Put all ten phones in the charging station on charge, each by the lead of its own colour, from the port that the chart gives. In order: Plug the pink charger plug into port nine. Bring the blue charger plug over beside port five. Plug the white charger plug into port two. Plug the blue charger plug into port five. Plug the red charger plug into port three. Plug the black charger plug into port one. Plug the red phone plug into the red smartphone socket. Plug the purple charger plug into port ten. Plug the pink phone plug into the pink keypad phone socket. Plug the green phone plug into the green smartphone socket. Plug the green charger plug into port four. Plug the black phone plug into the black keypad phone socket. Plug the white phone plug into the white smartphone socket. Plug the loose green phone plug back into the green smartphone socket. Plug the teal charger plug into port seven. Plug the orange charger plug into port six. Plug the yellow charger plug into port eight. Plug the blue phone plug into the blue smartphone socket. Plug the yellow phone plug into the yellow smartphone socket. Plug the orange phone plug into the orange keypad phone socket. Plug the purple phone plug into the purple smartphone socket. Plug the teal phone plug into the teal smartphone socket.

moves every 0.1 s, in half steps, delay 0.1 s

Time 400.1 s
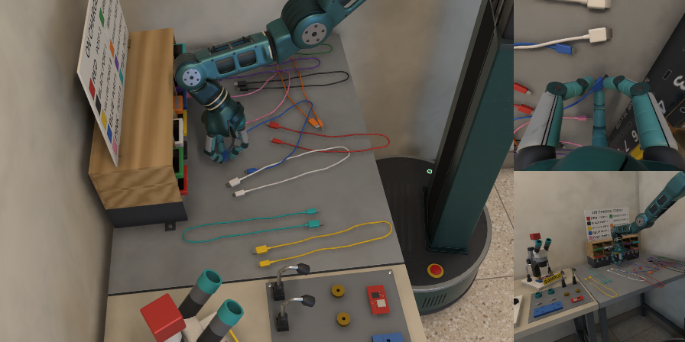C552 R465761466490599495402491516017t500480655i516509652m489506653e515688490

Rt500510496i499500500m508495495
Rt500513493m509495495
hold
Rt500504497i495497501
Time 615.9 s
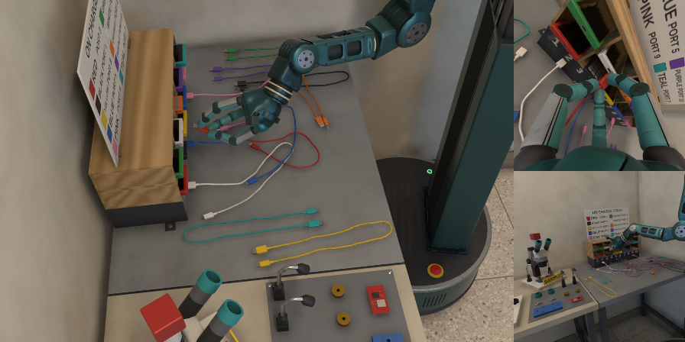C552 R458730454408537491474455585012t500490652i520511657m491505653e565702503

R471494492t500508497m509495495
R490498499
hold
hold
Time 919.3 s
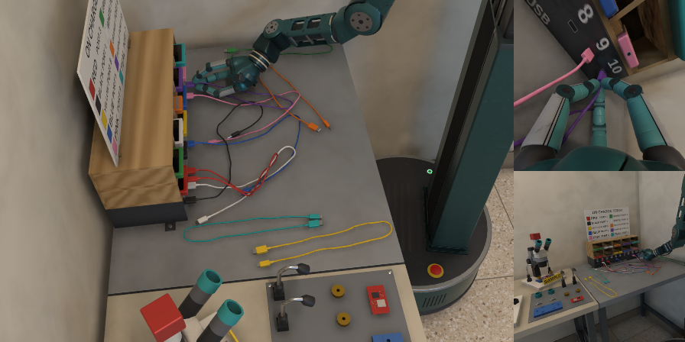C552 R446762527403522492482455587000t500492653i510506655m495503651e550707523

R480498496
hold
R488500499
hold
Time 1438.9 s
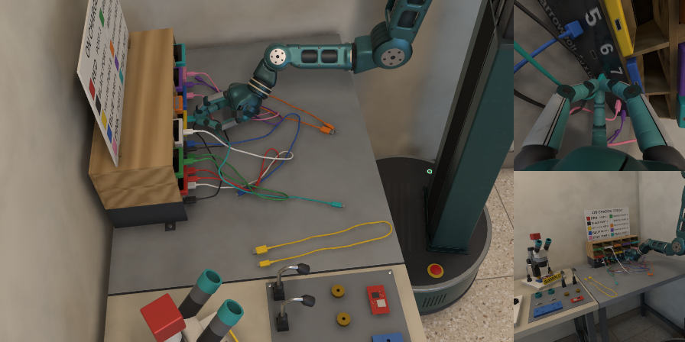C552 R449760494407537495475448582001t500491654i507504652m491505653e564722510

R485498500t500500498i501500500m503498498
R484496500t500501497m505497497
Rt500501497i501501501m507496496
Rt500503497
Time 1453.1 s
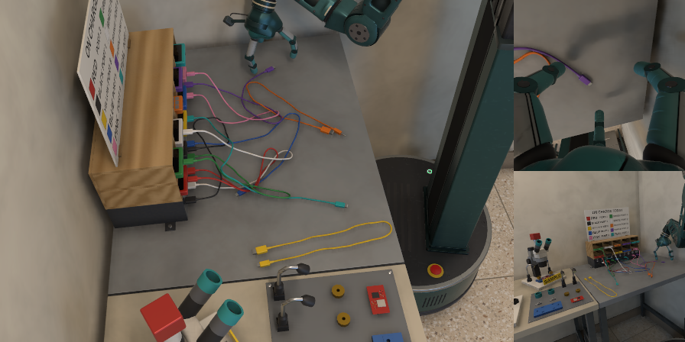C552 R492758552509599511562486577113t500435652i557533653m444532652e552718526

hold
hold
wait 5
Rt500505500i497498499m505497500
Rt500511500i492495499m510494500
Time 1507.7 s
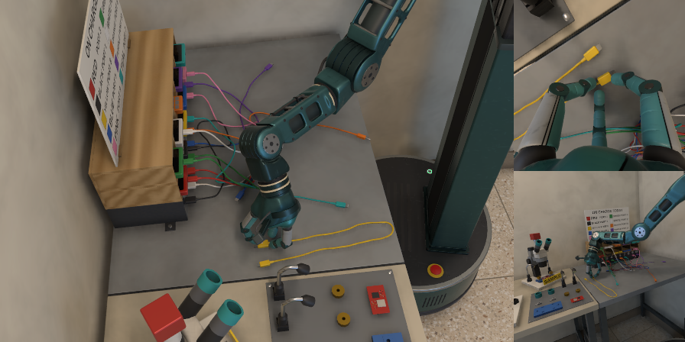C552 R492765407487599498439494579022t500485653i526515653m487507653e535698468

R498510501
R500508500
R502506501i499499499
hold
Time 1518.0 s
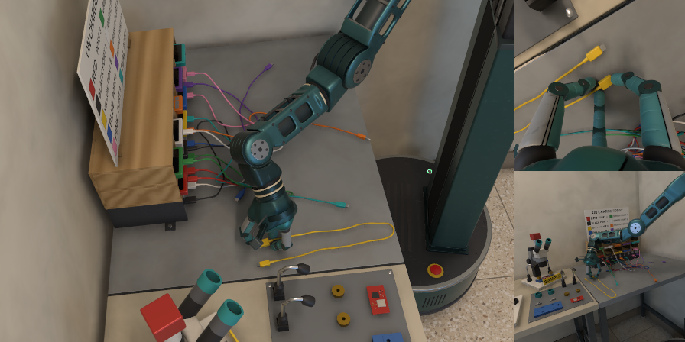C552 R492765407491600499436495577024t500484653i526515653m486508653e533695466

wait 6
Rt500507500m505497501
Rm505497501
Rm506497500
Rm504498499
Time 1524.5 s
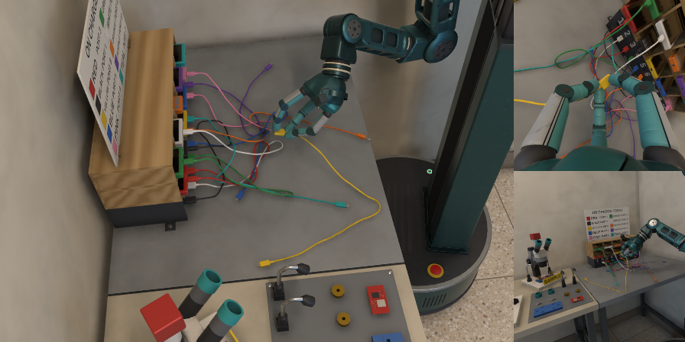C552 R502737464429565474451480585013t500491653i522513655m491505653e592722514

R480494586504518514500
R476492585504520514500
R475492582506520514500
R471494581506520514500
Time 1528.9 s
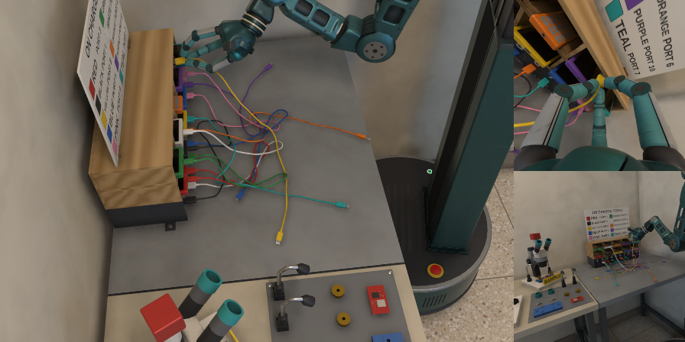C552 R448721504406534491475453585008t500491653i515509652m491505653e556720514

hold
hold
hold
hold
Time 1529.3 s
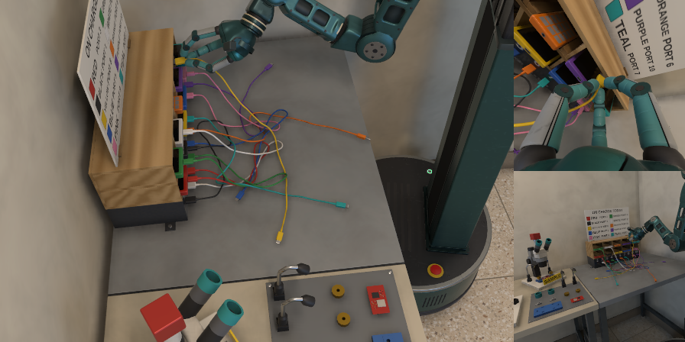C552 R448721504406534491475453585008t500491653i515509652m491505653e556720514

hold
hold
hold
hold
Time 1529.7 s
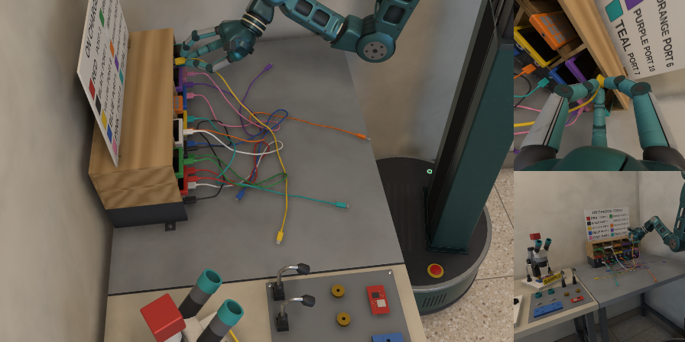C552 R448721504406534491475453585008t500491653i515509652m491505653e556720514

hold
hold
hold
hold
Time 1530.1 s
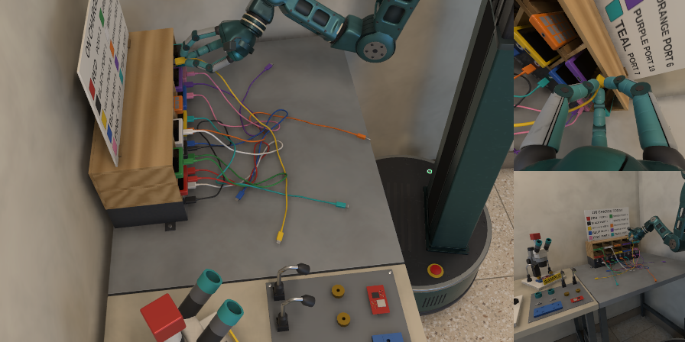C552 R448721504406534491475453585008t500491653i515509652m491505653e556720514

Rt500502500i495497501m502499500
Ri495497500m504498499
Rt500504499i495497500m506497498
Rt500505498i495497500m508496497
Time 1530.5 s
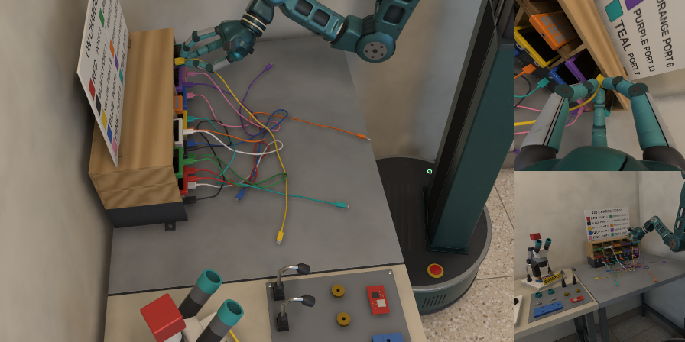C552 R448721504406534491475453585005t500490654i511506653m491505654e556720514

Rt500506497i497498500m509495496
Rt500507496m509495495
Rt500508495
hold
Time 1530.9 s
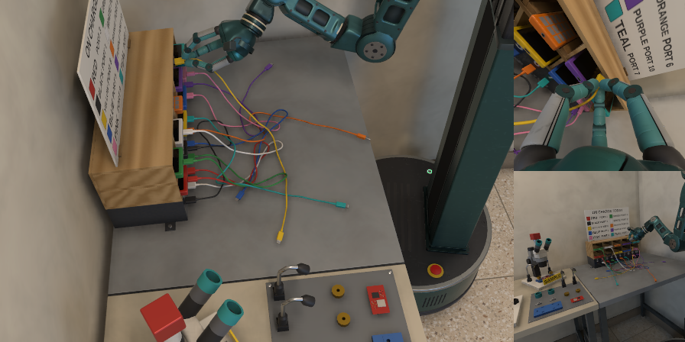C552 R448721504406534491475453585002t500490653i508505653m491505654e556720514

hold
hold
R504502499
R508504500
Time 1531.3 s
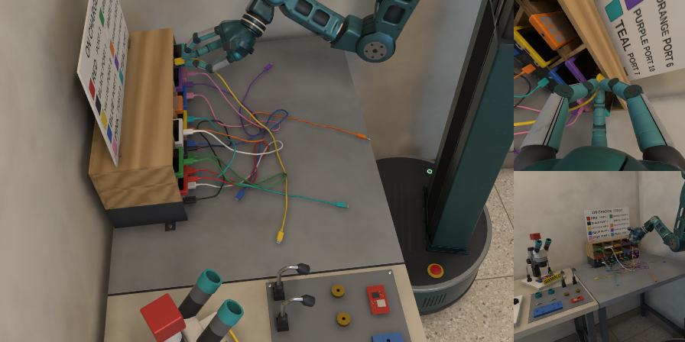C552 R448721504406534491475453585002t500491653i508504653m492505653e557720514

R506504500
hold
hold
hold
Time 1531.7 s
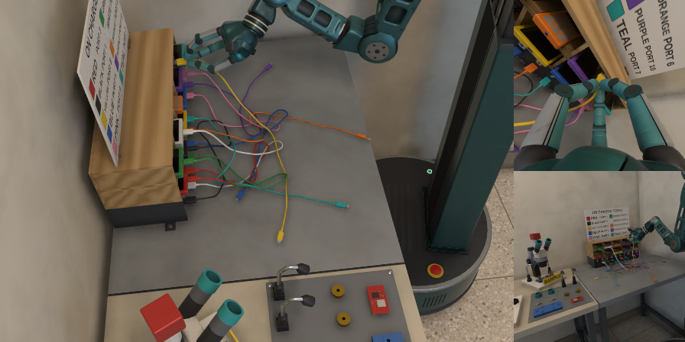C552 R449721504406534491475453585002t500491653i508504653m492505653e557721514

R515518504
R529538506
R529560506498500499500
R517574505498500501500
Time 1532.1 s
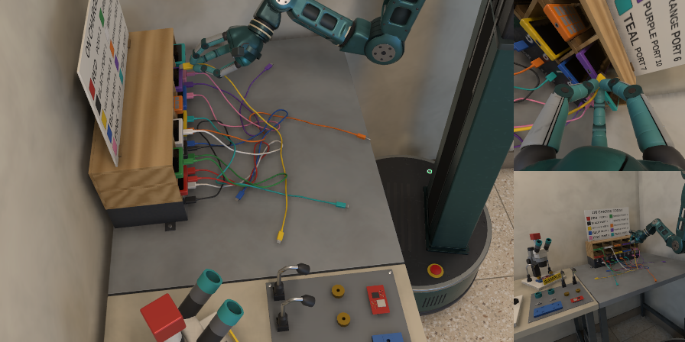C552 R454731505406534491475454585002t500491653i508504653m492505653e564722513

R505584504499500504500
R502586501500500506500
R500584500500500506500
R499580502501500502500
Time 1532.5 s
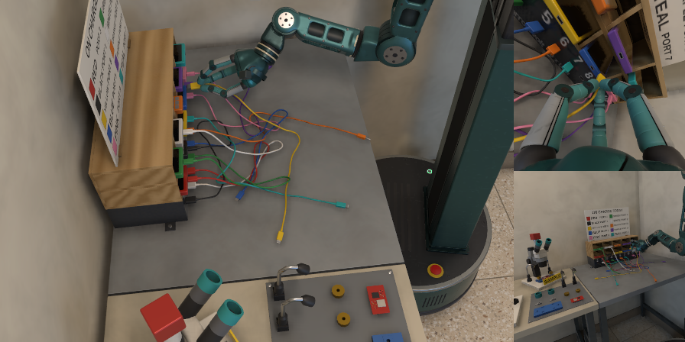C552 R454747505405530490476453585002t500491653i508504653m492505653e569723512

R496572501
R492558500
R492534500501500498500
hold
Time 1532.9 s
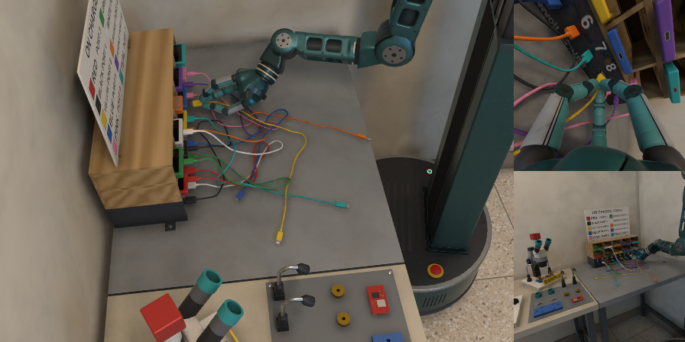C552 R452759505405530491476452585002t500491653i508504653m492505653e567723512

hold
hold
hold
hold
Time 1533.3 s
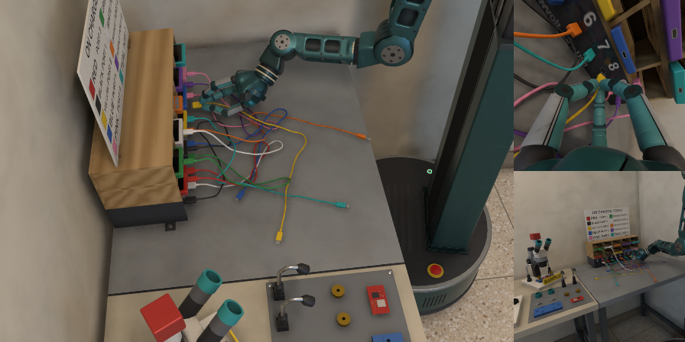C552 R452759505405531491476452585002t500491653i508504653m492505653e567723512

hold
hold
hold
R496504499485502502500
R492506498470504502500
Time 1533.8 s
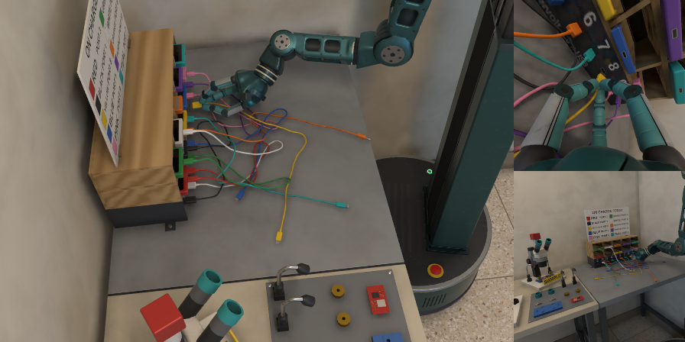C552 R452759505405530490477456586002t500491653i508504653m492505653e566722513

R490508499466504503500
R492506500468504503500
R496504501479502502500
R498502501
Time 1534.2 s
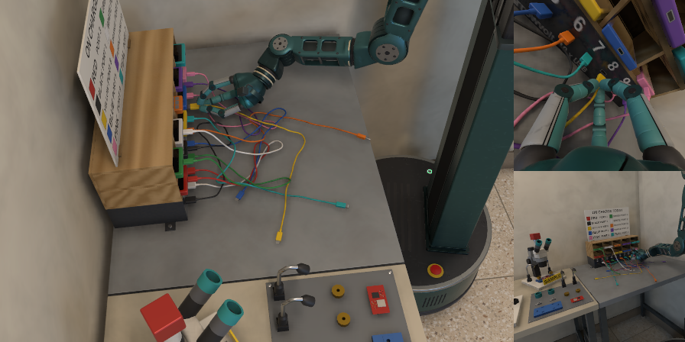C552 R451760505404526487480474594002t500491653i508504653m492505653e563722514

R498500499498500499500
hold
hold
R500502500
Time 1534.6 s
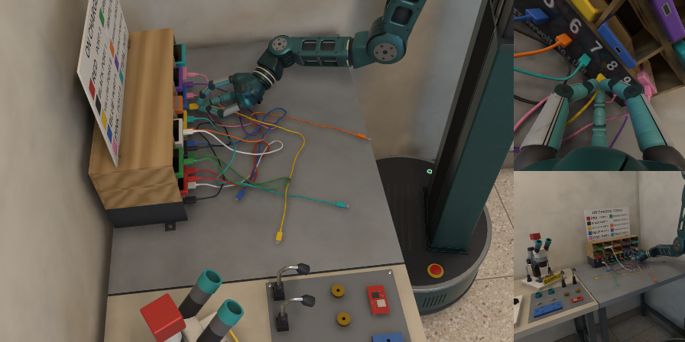C552 R450760505404526486480475595002t500491653i508504653m492505653e563722514

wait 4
R500500500496500499500
R498498501494498498500
R495498503
R494500500
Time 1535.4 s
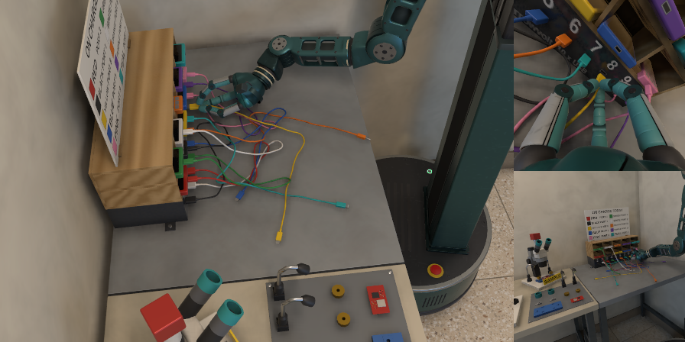C552 R450760505405526485479478595002t500491653i508504653m492505653e562722514

R494502498
hold
R496500499
hold
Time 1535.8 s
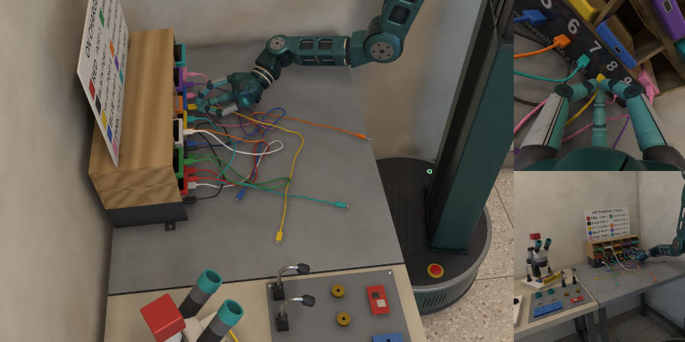C552 R449760505405526485479478595002t500491653i508504653m492505653e561722515

R496498501
Rt500502500m502499499
R496498499t500503499i499499499m502499498
R496498499t500504499m503498497
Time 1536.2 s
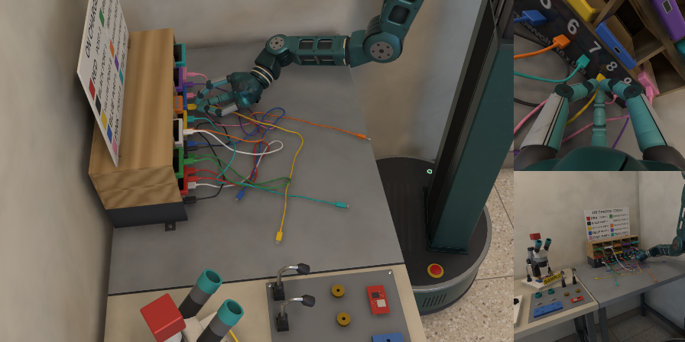C552 R449760505405527485479478595003t500490653i508504653m491505653e561721515

Rt500505498m505497497
R494500500t500506497m507496496
Rt500507496m508495495
R494500500
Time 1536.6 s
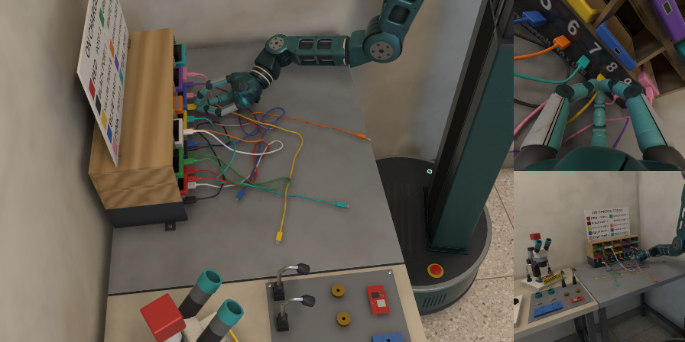C552 R449760505405527485478478595002t500491653i507504652m491505653e561721515

R494500500
Rt500501500m503498500
Ri500500501m504498500
Rt500502499m505497499
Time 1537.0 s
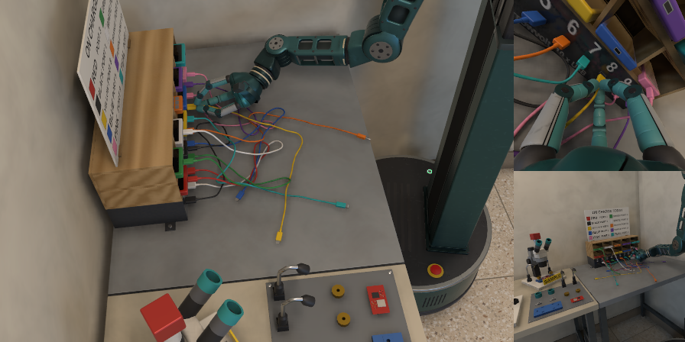C552 R449760505405527485479478595003t500490653i508504653m491505654e561721515

Rt500504499m507496498
Rt500506498m508496497
Rt500507497i499500499m508495496
hold
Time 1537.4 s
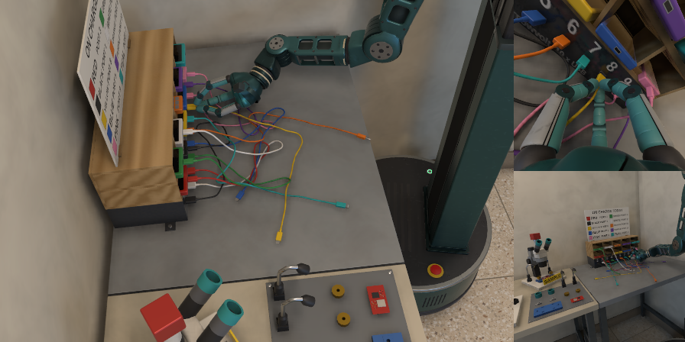C552 R449760505405527485479478595002t500490654i507504653m492505654e561721515

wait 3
R492498500
R490496499
hold
R487496501
R487498501
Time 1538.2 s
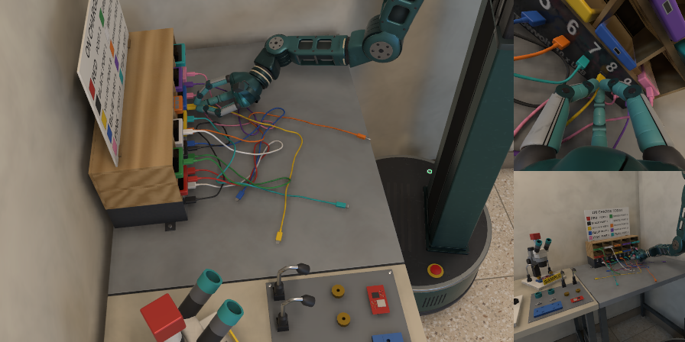C552 R448760505405527485478478595002t500491653i507504652m492505654e560721515

R485500500t500501499
R485498500t500502498
R486496498t500504497
R486496498t500506497m505497498
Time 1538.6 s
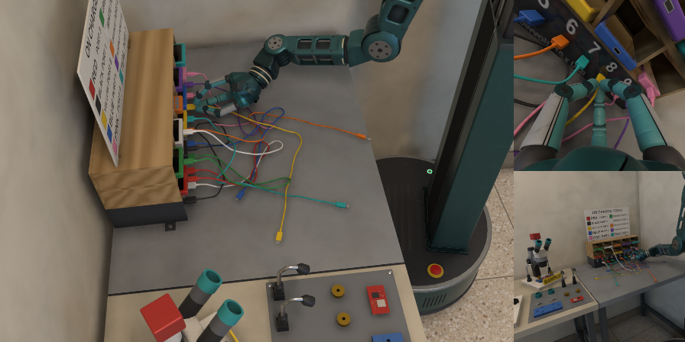C552 R448760505405527485479478595002t500490653i507504652m492505653e560721515

Rt500507496
Rt500509496
Rt500510496
hold
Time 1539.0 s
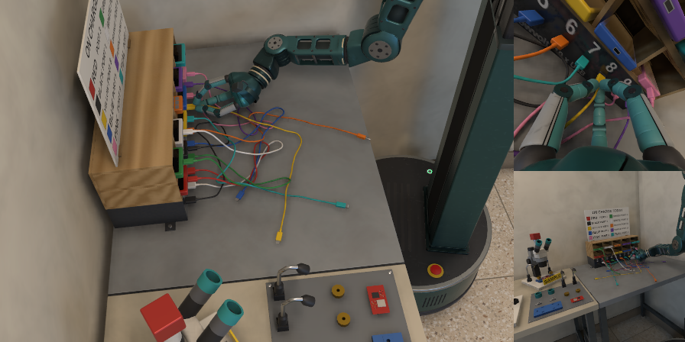C552 R448760505405527485479478595002t500491653i507504652m492505654e560721515

Rt500501500
Rt500502499
hold
Rt500504498
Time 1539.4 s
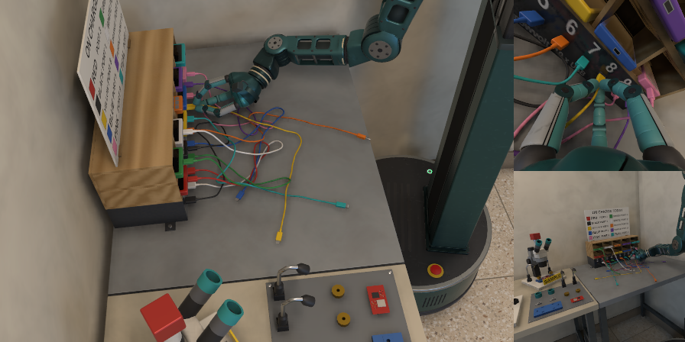C552 R448760505405527485479478595002t500491653i507504652m491505654e560721515

Rt500505498
R486496498t500506498
Rt500507497
R484494498
R484496500
R482498499
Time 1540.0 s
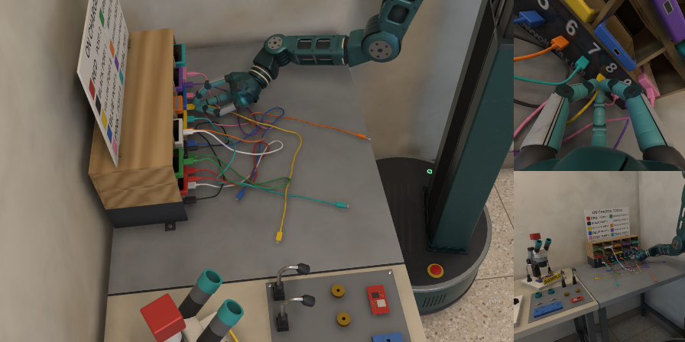C552 R448760505405527485479478595002t500491653i507504652m491505654e560721515

R482500499
hold
R486498498
R486496498
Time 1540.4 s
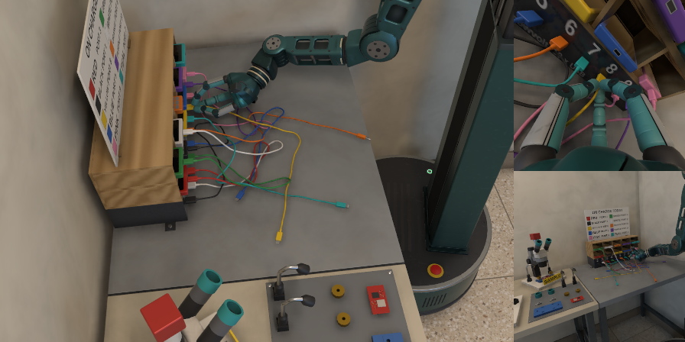C552 R447760505405527485478478595002t500491653i507504652m491505654e559721515

R484494498
hold
R484496500
hold
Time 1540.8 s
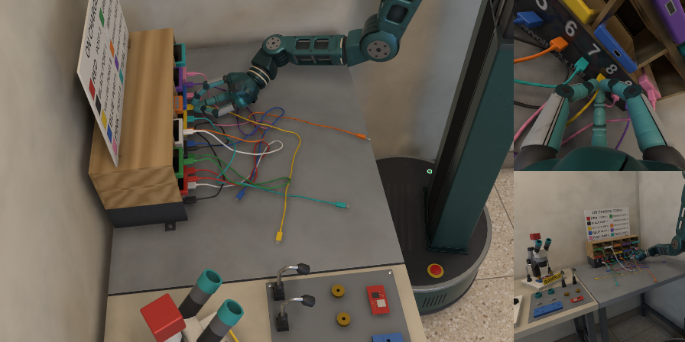C552 R447760505405527485479478595002t500491653i507504652m491505654e559721515

hold
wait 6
R484494500
hold
hold
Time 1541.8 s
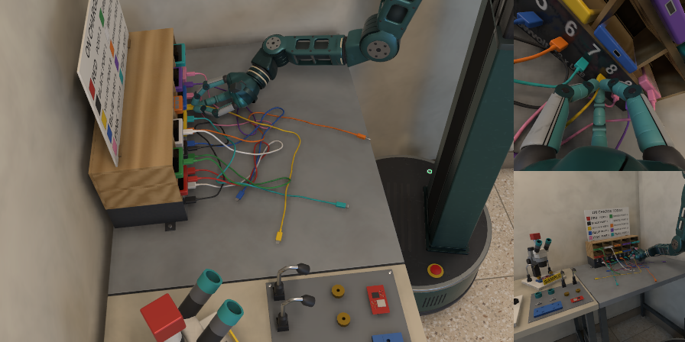C552 R447760505405528485478478595002t500491653i507504652m491505654e559721515

R481494501
R481496501
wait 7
R487496501t500496499i504502500m497502498
R492498500t500489499i509505500m491505498
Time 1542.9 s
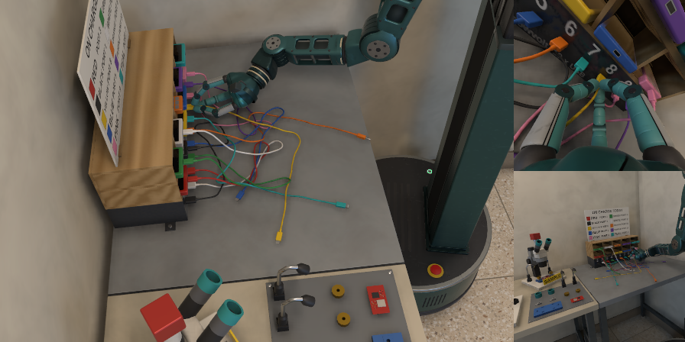C552 R447760505405527485478478595003t500490653i508505652m491505653e559721515

R498500501t500484499i511506500m487508498
R505502504t500487500m486508500
R508502502t500496500m489506500
R508502502t500502501
